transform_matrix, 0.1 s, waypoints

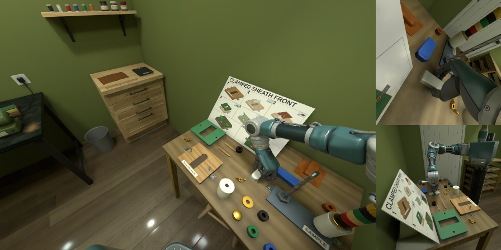R 510 -180 800, -12 8 -99, -57 -82 0, 29, tips 15 24 124, 24 67 126, 6 69 125, -10 40 66, -22 39 60. Base. Camera 132 26 1352, 68 26 -68, 35 -94 0
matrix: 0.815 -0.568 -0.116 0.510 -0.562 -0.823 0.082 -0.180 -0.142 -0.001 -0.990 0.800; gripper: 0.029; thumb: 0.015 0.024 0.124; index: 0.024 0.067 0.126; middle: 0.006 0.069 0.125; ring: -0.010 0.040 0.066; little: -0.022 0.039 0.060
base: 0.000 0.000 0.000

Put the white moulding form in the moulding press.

matrix: 0.812 -0.573 -0.113 0.511 -0.567 -0.820 0.082 -0.180 -0.139 -0.003 -0.990 0.800; gripper: 0.015; thumb: 0.015 0.022 0.124; index: 0.024 0.068 0.126; middle: 0.006 0.065 0.125; ring: -0.010 0.041 0.066; little: -0.021 0.040 0.059
